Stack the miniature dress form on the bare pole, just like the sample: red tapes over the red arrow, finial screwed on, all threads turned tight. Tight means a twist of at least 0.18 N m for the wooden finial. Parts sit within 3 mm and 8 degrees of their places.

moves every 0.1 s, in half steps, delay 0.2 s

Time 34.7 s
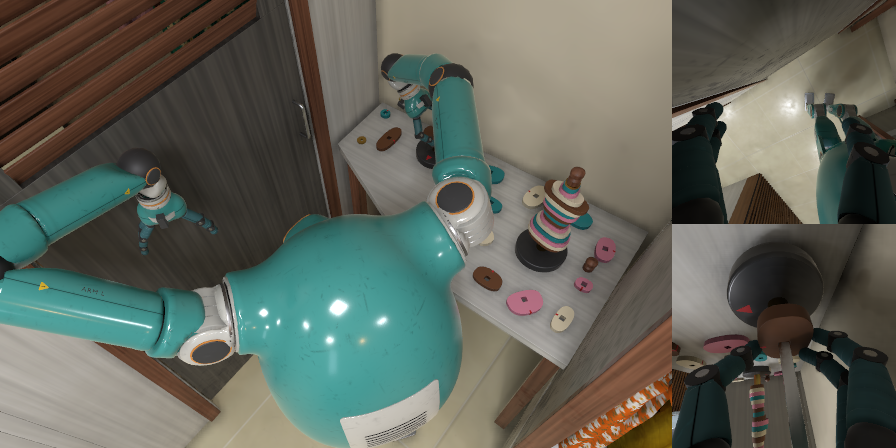C555 R547756496551580469564489576048t500466645i512537647m488525645e543676453 L392707387490599503596509526126t500575645i512426647m488426647e369626320

R480474505513502496500t500494500i500506500m500509501
R460464506522504494500t500489500i500511500m500517501
R440462505529504493500i500508500m500516501
R419468502532508493500t500494500i500502500
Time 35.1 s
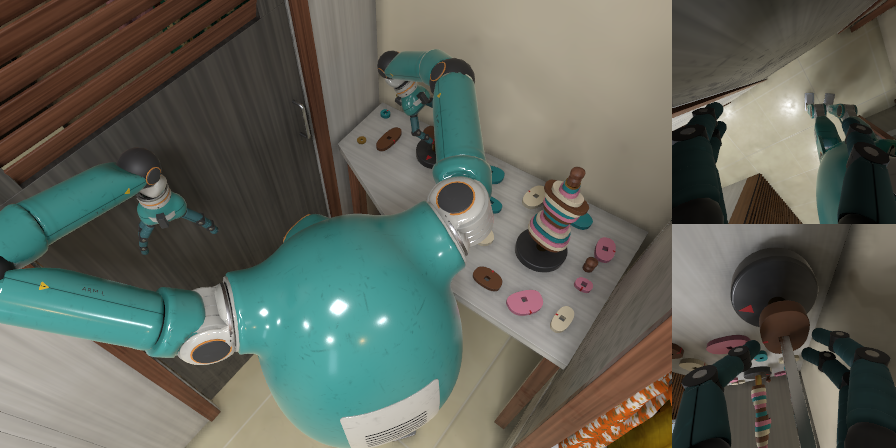C555 R542751497553581475565480573059t500461645i512542647m488533646e543670452 L392707387490599503596509526126t500575645i512426647m488426647e369626320

R411480493533512495500m500505500
R430488479524512497500e472468496
R460490464514512501500e495466494
R492490440507518505500m500501500e530462492
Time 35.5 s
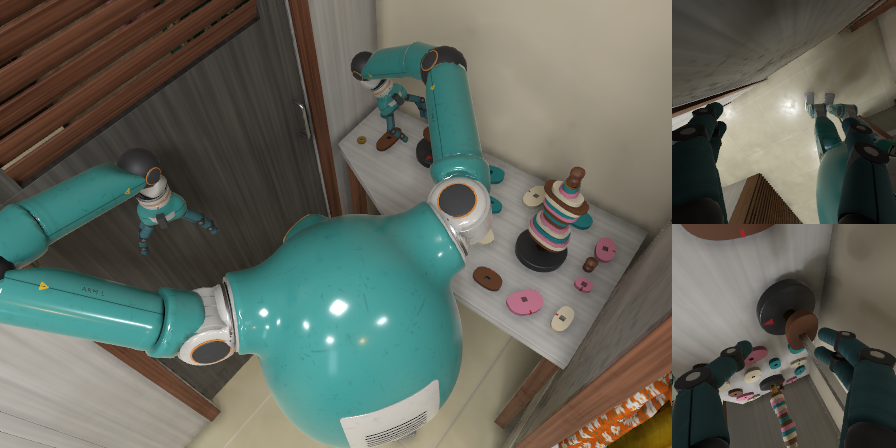C555 R525746496554583490569462562071t500455645i512545647m488543646e537662451 L392707387490599503596509526126t500575645i512426647m488426647e369625320

R516492422501524510500e560458486
R536490411491530514500
R546492411479534516500
R555498414468534515500
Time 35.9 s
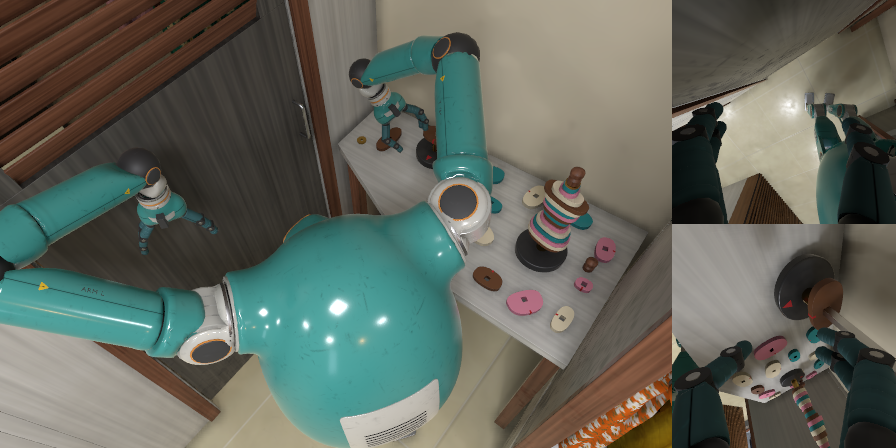C555 R527744481547586483580466550071t500455645i512544647m488543646e548654449 L392707387490599503596508526126t500575645i512426647m488426647e369626320

R561504419462532515500
R567506422468526512500
R569510425475518509500
R572516425486508505500e582512462
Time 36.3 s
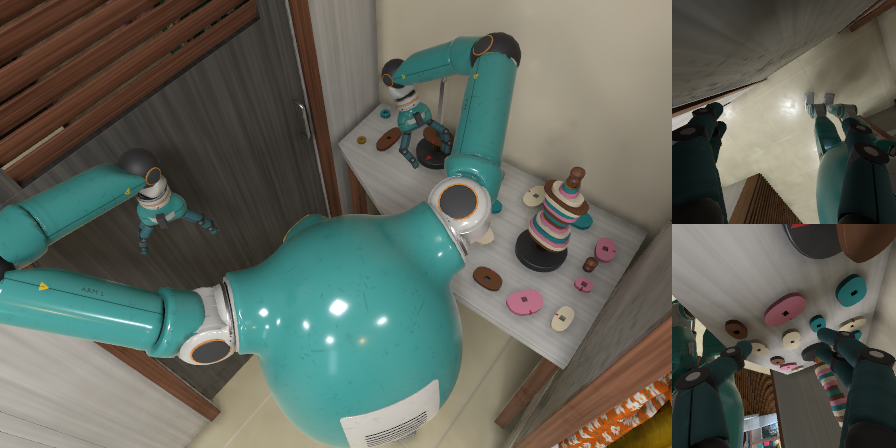C555 R540744462531583454592485535072t500455645i512544647m488544646e566655444 L392707387490599503596508526126t500575645i512426647m488426647e369626320

R572520428
R569526427
R561532424e569516452
R551542419e559518455
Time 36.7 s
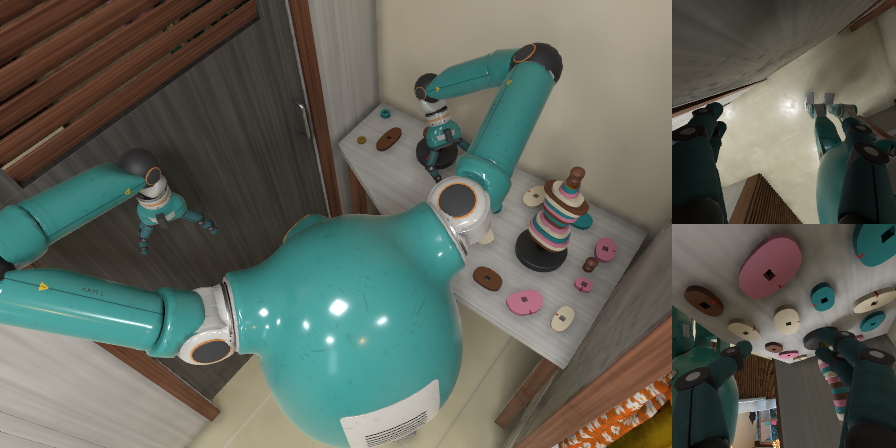C555 R555749446528581448594489533072t500455645i512544647m488544646e583657435 L392707387490599503596508526126t500575645i512426647m488426647e369626320

R539548420
R525552432
R514552447e520526490
R507540469
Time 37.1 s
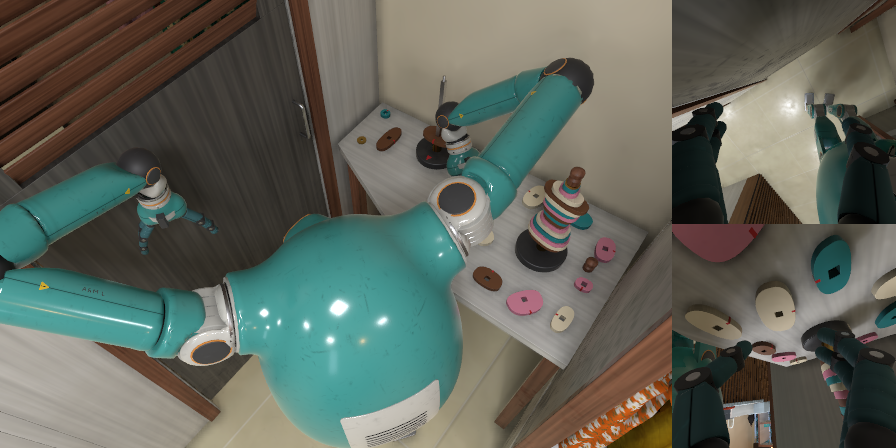C555 R564759430528581448594489533072t500455645i512544647m488544646e592661428 L392707387490599503596508526126t500575645i512426647m488426647e369625320

R504528486
R500514497
R501508499
hold
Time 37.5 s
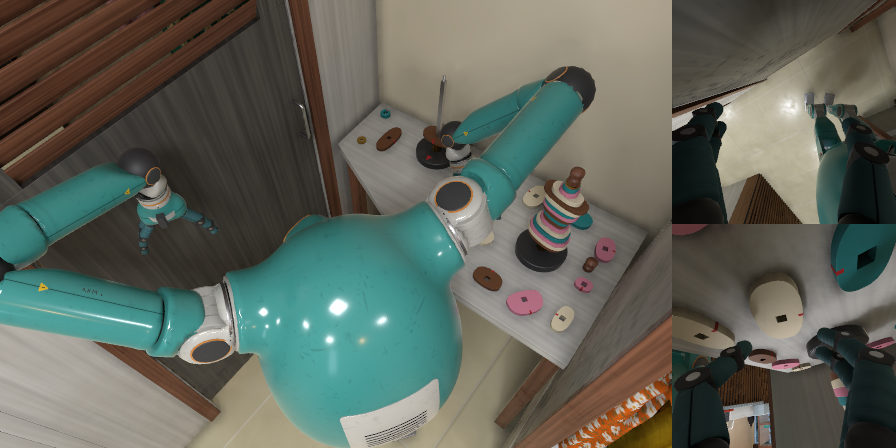C555 R565765426528581448594489533072t500455645i512544647m488544646e593664428 L392707387490599504596508526126t500575645i512426647m488426647e368626320

hold
hold
R500512500500502500500
R499524499
R499530499
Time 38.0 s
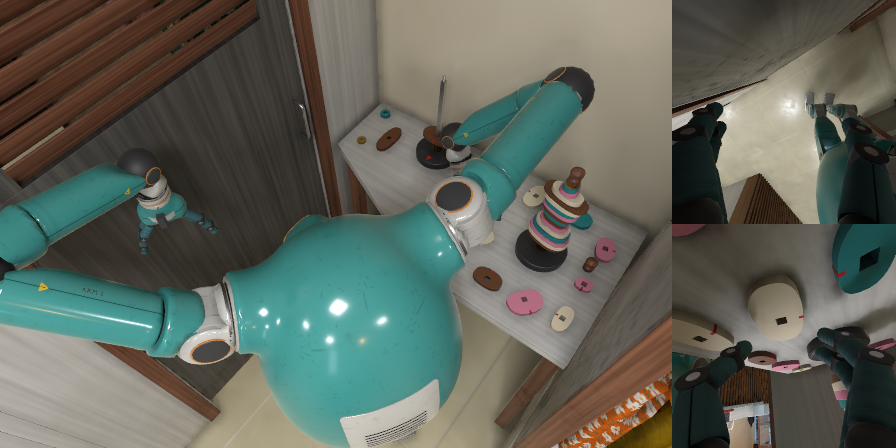C555 R566766426528581448594489533072t500455645i512544647m488544646e593665429 L392707387490599503596508526126t500575645i512426647m488426647e368626320

R499530501t500504500i500496500m500496500
R500524500t500512500i500488500m500488500
R500516500t500512500m500488500
R501508501t500502500i500498500m500498500
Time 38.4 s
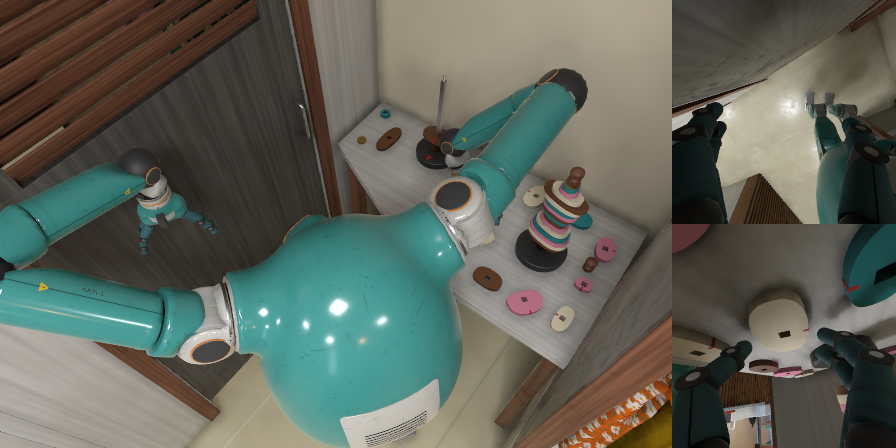C555 R565772426527581448594489532068t500457646i512543647m488542646e591668431 L392707387490599503596509526126t500575645i512426647m488426647e368626320

R501506501t500510498i500494498m500494499
Rt500519495i500487497m500488497
R503506503t500526493i500480496m500482496
Rt500523494
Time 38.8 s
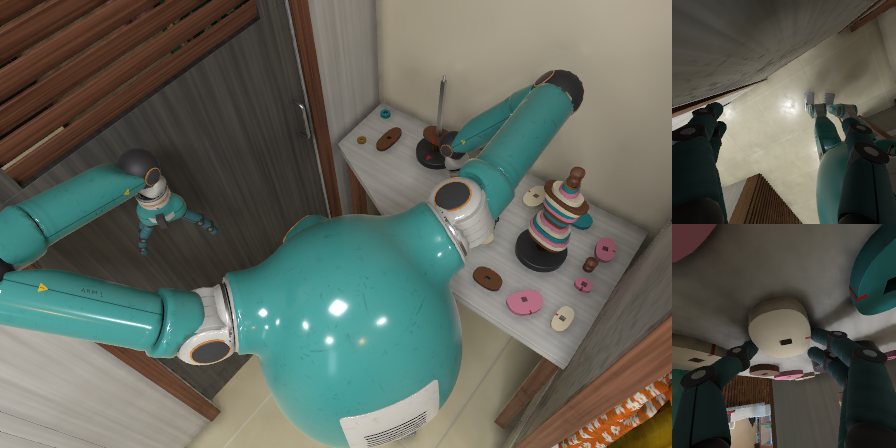C555 R565773426527581447594490532053t500464645i512536646m488533646e591669432 L392707387490599503596508526126t500575645i512426647m488426647e368626320

R503500500501502499500t500523494i500475495m500489498
R503486503503508497500t500519496i500478496m500496500
R501466504503516497500t500513497i500480497m500501501
R496442514504528499500t500508499i500483498m500506503
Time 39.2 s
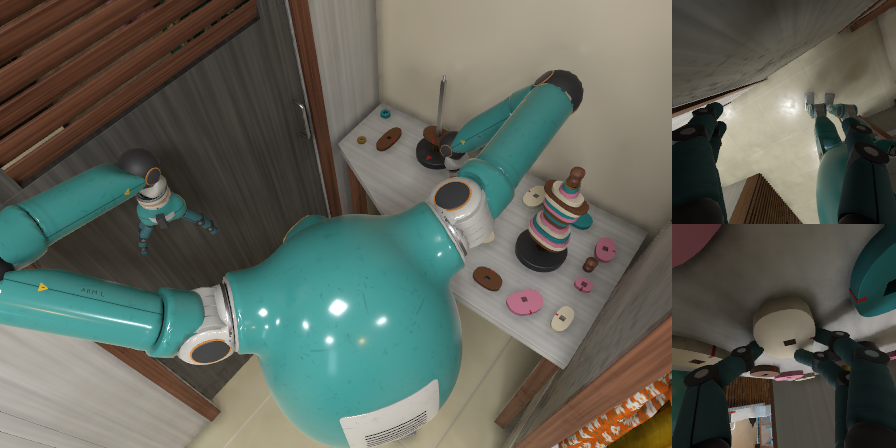C555 R565773426527581447594489531040t500470644i512539647m488516643e591668431 L392707387490599503596508526126t500575645i512426647m488426647e368626320

R492428524507538499500t500505499i500485498m500509502
R488422538509548498500t500503500i500487499m500509502
R486422550509558498500t500502500i500489499m500507501
R484424557507564499500m500505501
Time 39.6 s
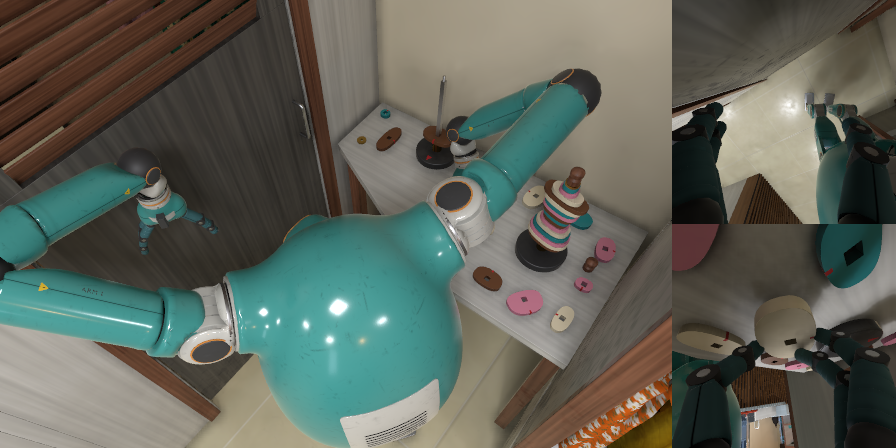C555 R564760430515583447599487508044t500469645i512539647m488522645e598661422 L392707387490599503596508526126t500575645i512426647m488426647e368626320

R481428560507566499500t500505499i500487498m500501500
R482432558507568499500t500508499i500486498m500499500
R484434557506570500500t500510498i500486498m500497500
R486434553507570502500i500486498
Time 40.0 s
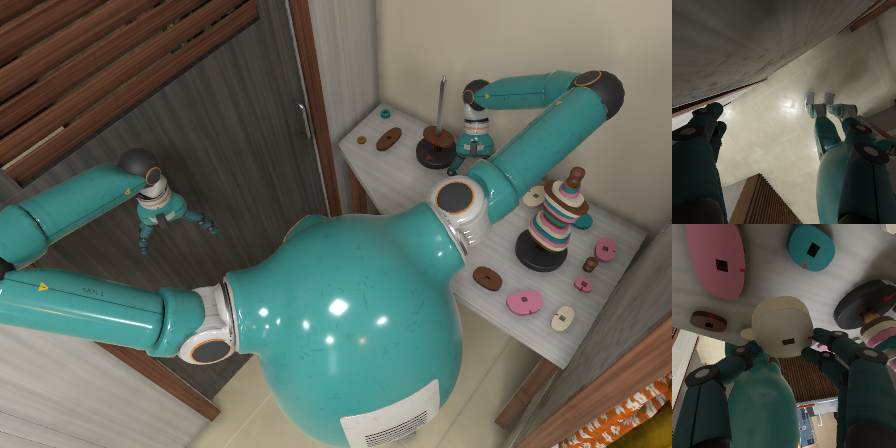C555 R559744442491586450591487461048t500466646i512537647m488527646e602658415 L392707387490599503596508526126t500575645i512426647m488426647e368626320

R487434552507570502500
R487434552505572503500t500509498i500488498
R486434550504572504500t500508499i500489499m500501500
R486434547502570506500t500506499i500490499m500502500
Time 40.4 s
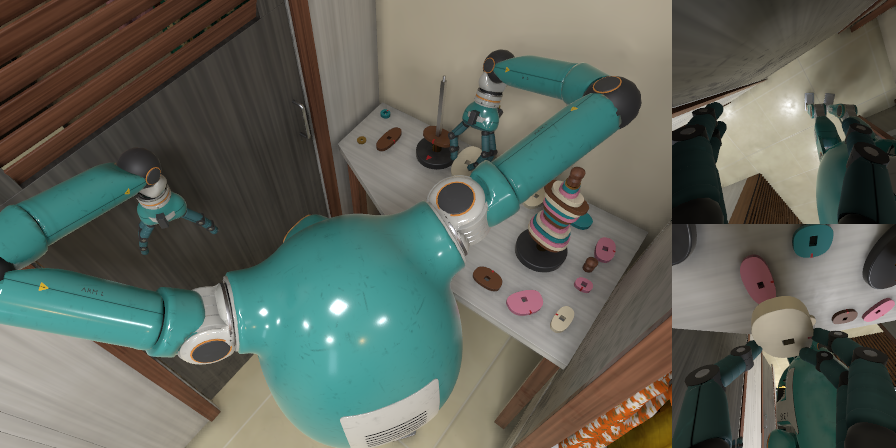C555 R556729454467588467559492420047t500467646i512537647m488524646e606656407 L392707387490599503596509526126t500575645i512426647m488426647e368626320

R486434547502570506500
R489432548502572506500t500505499i500490499m500502500
R489428548502570509500t500506499i500489498
R487424546501570510500t500507499i500487498m500500499
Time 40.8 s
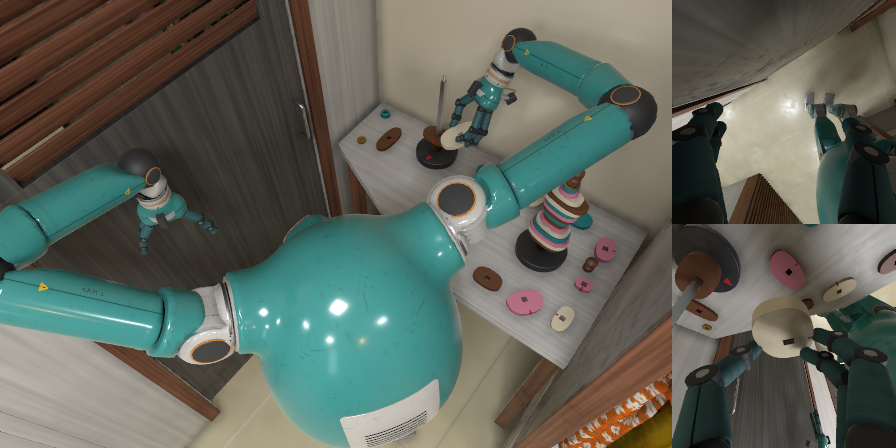C555 R552715465451587491510495401048t500467646i512538647m488526646e609656400 L392707387490599503596508526126t500575645i512426647m488426647e368626320

R489424548500568508500t500508498m500498499
R490430557500566508500t500509498i500486498
R489440572501562510500t500510498
R489462584501558510500
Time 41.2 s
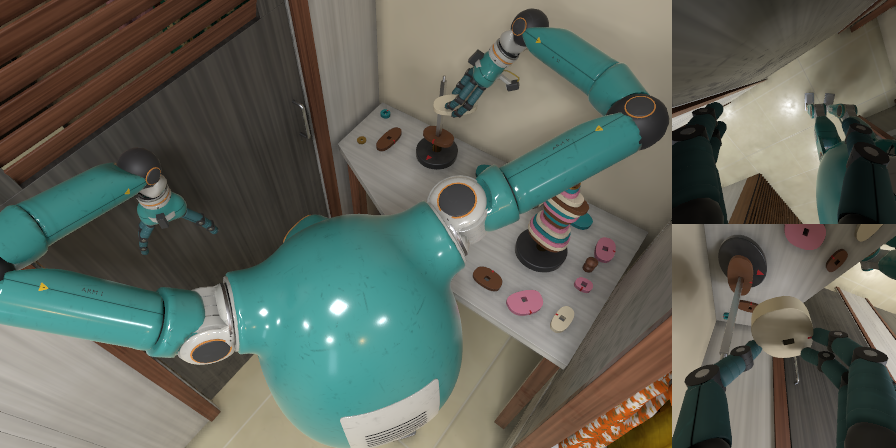C555 R550698476448583518460495408047t500467646i512537647m488526645e610655397 L392707387490599503596509526126t500575645i512426647m488426647e368626320

R492484590498552510500
R493498570498536507500t500509498i500487498
R496504541500520503500
R501504516
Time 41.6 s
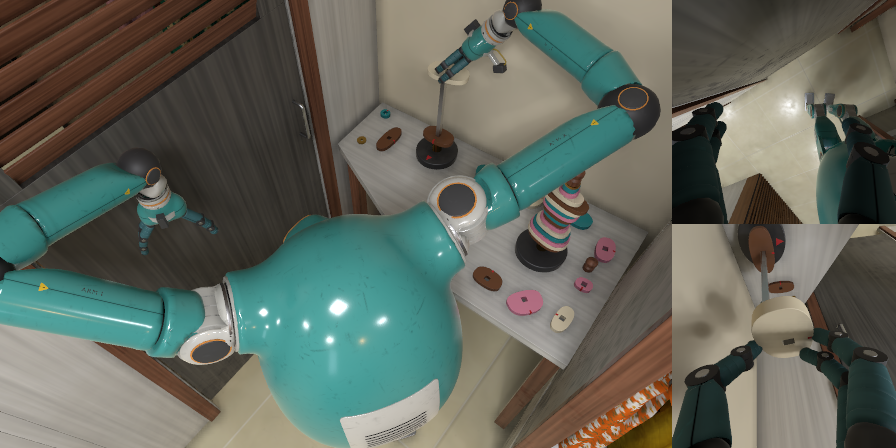C555 R548691494453580537428490431047t500467646i512537647m488525645e606654405 L392707387490599503596509526126t500575645i512426647m488426647e368626320

hold
hold
hold
hold
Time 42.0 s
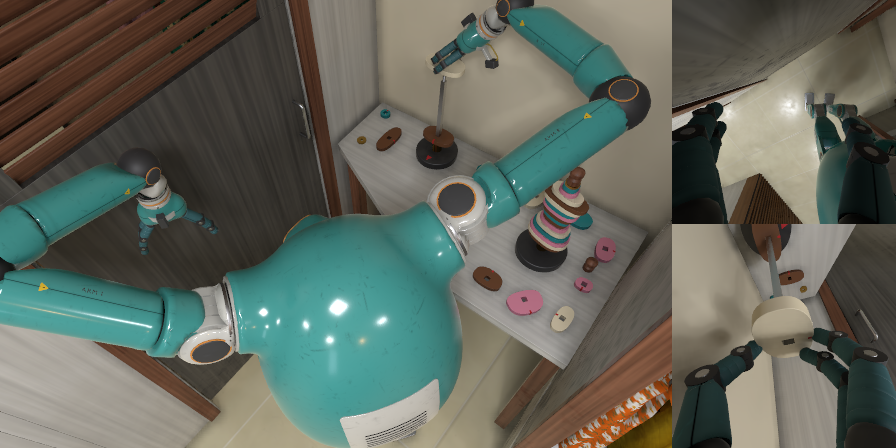C555 R548692497454579540425489435047t500467645i512537647m488525645e606654406 L392707387490599503596509526126t500575645i512426647m488426647e368626320

R503510500500502500500
R503520500499504501500
R503528500
R503532500
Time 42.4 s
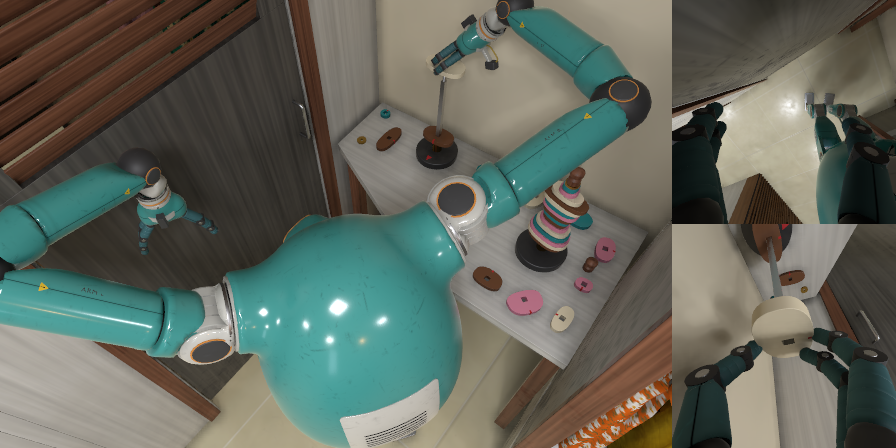C555 R548694497455579540424489436047t500467645i512537647m488525645e606654406 L392707387490599503596508526126t500575645i512426647m488426647e368626320

R503528500
R500522500
R500520500
R500518500
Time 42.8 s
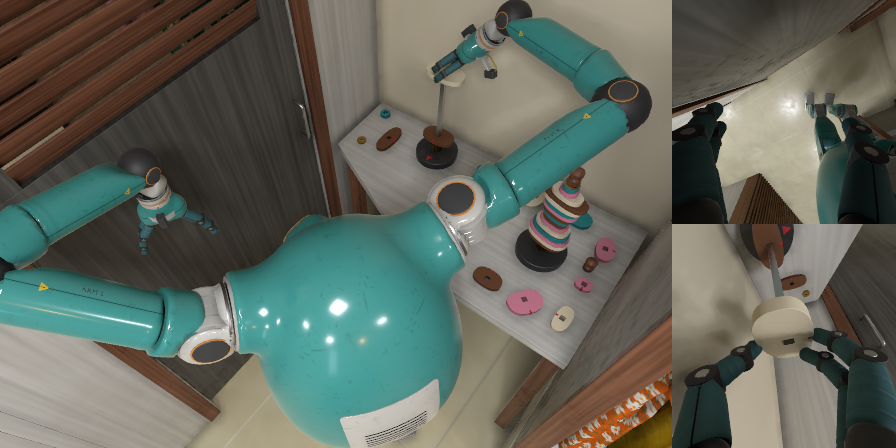C555 R548700497454579540424489436047t500467645i512537647m488525645e606654405 L392707387490599503596509526126t500575645i512426647m488426647e368626320

R500518500
R500520500
R500530500
R500542500
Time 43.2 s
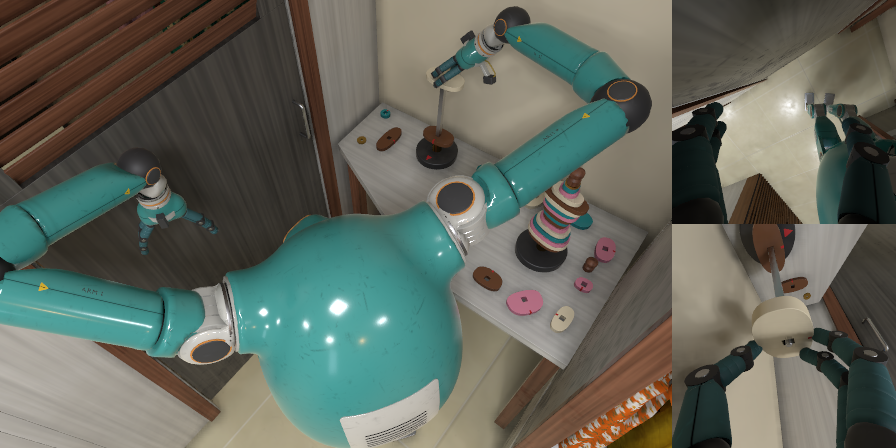C555 R548704497454579540424489436047t500467645i512537647m488525645e606655406 L392707387490599503596508526126t500575645i512426647m488426647e368626320

R499560499
R501576499
R500592500
R500602500
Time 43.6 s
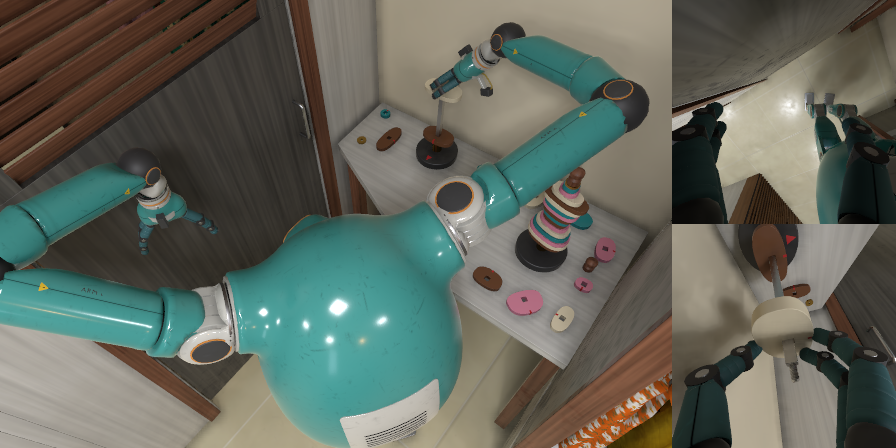C555 R548716498454579540424489436047t500467645i512537647m488525645e606656407 L392707387490599503596508526126t500575645i512426647m488426647e368626320

R500608500
R500602500
R500588500
R501570499
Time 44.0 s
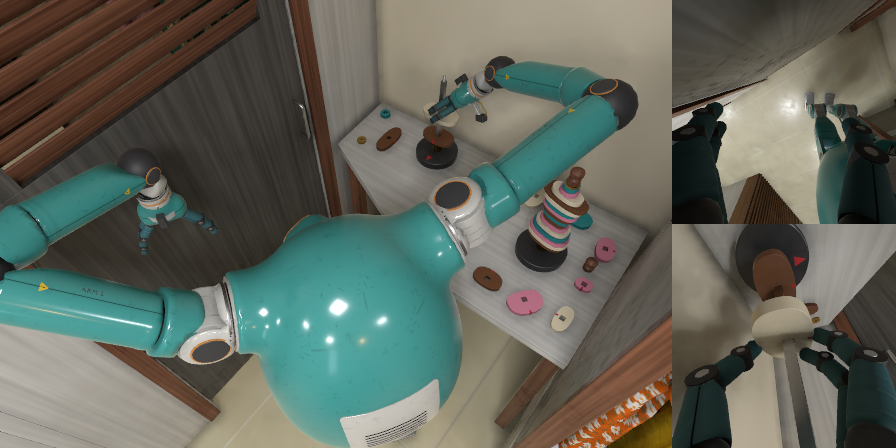C555 R548739498454579540424488436047t500467645i512537647m488525645e604660413 L392707387490599503596509526126t500575645i512426647m488426647e368626320

R501548499
R500532500e492506515
R500518500
R500510500
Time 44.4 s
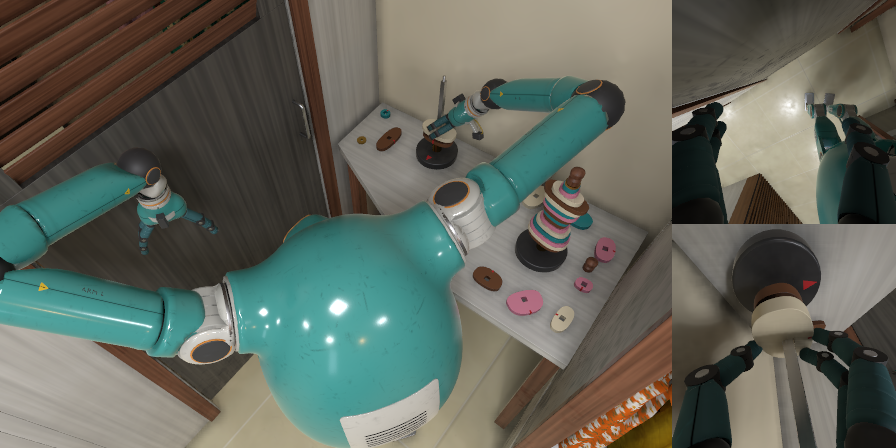C555 R548750498454579540424488436047t500467645i512537647m488525645e602664417 L392707387490599504596508526126t500575645i512426647m488426647e368626320

R500504500
R500502500
R500502500
hold
hold
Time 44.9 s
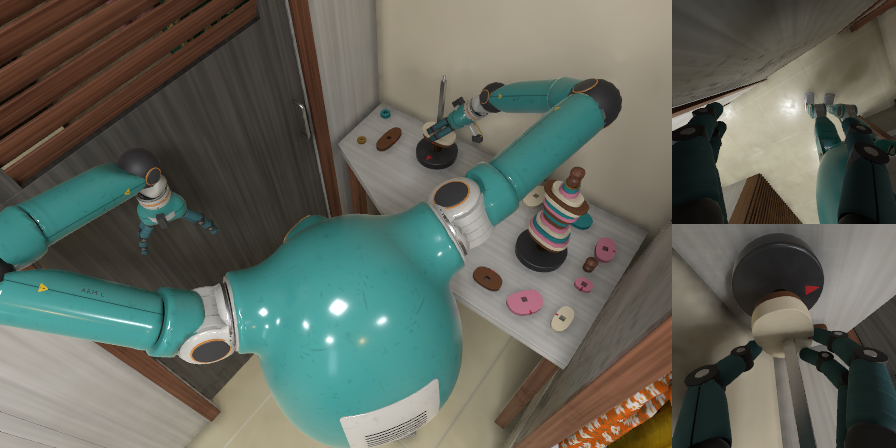C555 R548752498454579540424489436048t500467645i512538647m488525645e602664418 L392707387490599503596508526126t500575645i512426647m488426647e368626320

Rt500504499i500493499
R500500500t500499500i500499500
Rt500498500i500501500m500502500
R501496499t500497500i500503500m500503500
R505484493499492496500t500497500i500504500m500505500
R509470486500480492500t500492500i500508500m500513501
R514458471499466487500t500491500m500515501
R518456454498452483500i500503499m500513501
